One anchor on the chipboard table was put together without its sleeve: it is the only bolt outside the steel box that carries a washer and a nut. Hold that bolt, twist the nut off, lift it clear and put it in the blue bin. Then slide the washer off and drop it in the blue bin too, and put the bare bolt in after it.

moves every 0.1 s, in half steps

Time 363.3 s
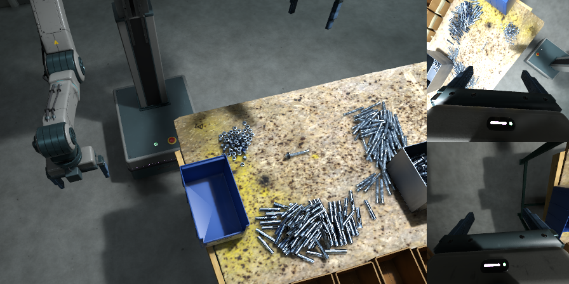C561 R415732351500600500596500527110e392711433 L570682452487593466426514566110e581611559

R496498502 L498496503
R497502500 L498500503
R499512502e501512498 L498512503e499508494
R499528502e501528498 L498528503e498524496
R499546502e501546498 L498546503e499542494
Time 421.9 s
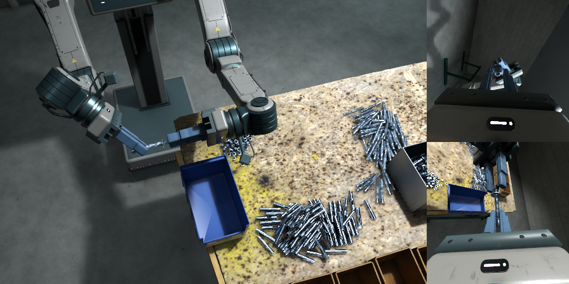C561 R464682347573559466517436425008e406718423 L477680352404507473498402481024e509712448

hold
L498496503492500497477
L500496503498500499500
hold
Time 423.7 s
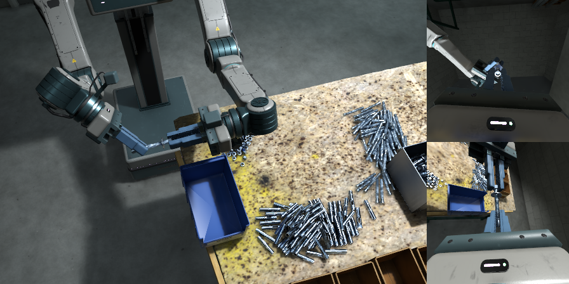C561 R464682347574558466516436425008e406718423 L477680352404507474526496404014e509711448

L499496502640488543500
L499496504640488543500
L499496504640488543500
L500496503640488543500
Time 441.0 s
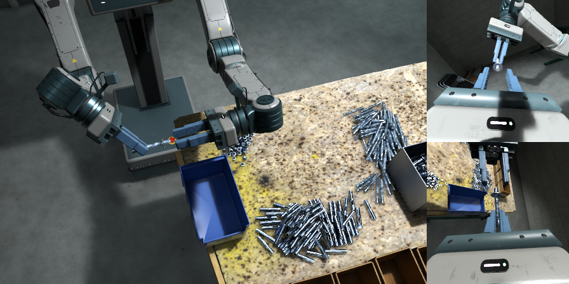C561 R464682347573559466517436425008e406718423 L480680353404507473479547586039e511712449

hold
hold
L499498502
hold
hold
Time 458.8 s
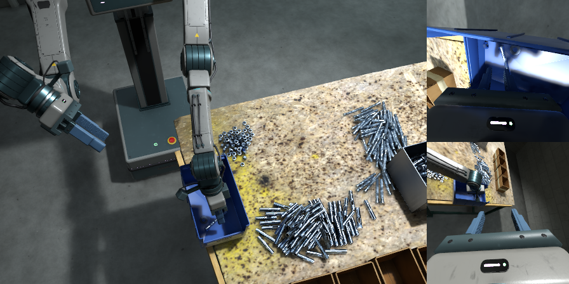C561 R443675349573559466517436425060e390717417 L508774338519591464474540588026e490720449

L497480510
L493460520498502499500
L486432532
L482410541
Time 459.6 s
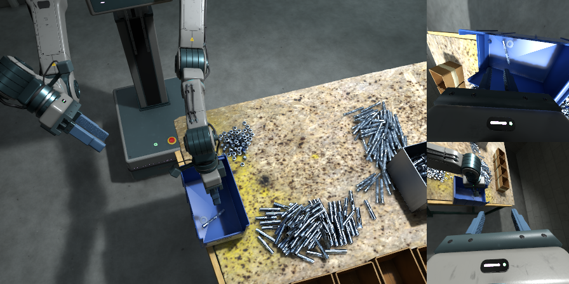C561 R443675349573559466517436425060e390717417 L504752347519591463475541588026e484729454

L479382552500500500540
L482388549500500500540
L485406541502498501540
L489426532502498501531
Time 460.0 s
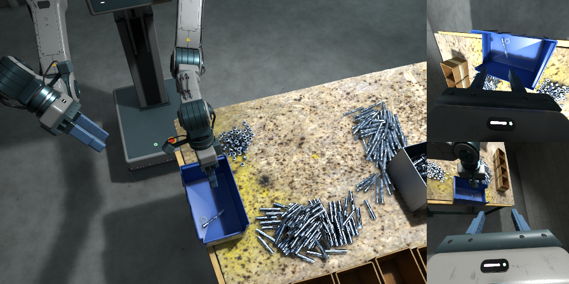C561 R443675348573559466517436425060e390717417 L501737354519591462475542588049e480729454

L493454520
L497476510501500498500
hold
hold
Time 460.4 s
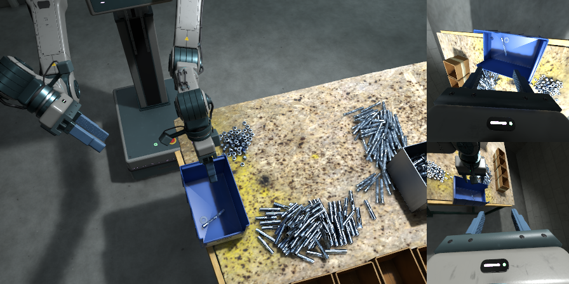C561 R443675348573559466517436425060e390717417 L500730357519591463475541588070e479728453

L501496506500500500500
hold
hold
hold
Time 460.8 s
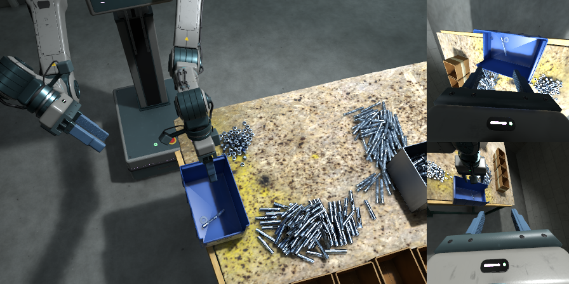C561 R443675348573559466517436425060e390717417 L500730357519591463475541588070e479728453

hold
hold
hold
L502498501
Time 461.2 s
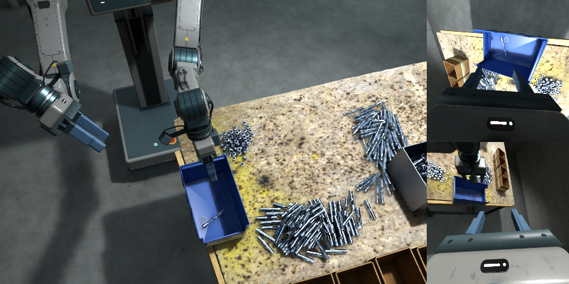C561 R443675348573559466517436425060e390717417 L500730357519591463475541588070e479728454

hold
hold
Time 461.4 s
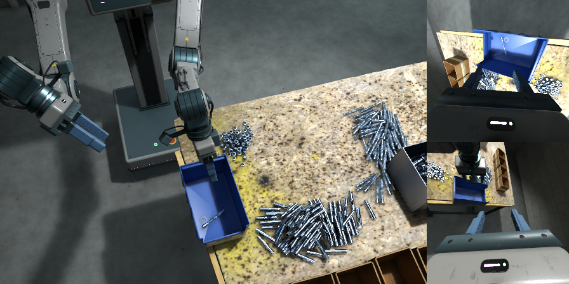C561 R443675348573559466517436425060e390717417 L500730357519591463475541588070e479728453

hold
hold
hold
hold
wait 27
done
